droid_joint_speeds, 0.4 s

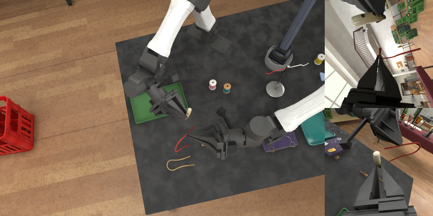R joints 2 19 100 25 24 99, 471 -113 212, 21 92 -33, 88 -4 47, 11. L joints 29 21 107 -46 74 54, 521 -51 245, 70 -71 12, 50 37 -78, 3. Camera 719 114 1128, -22 -31 -93, -62 78 -11

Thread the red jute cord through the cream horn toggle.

[0.02, -0.01, 0.03, -0.09, 0.00, 0.09, 0.90, 0.08, 0.08, -0.03, -0.31, 0.20, 0.23, 0.97]
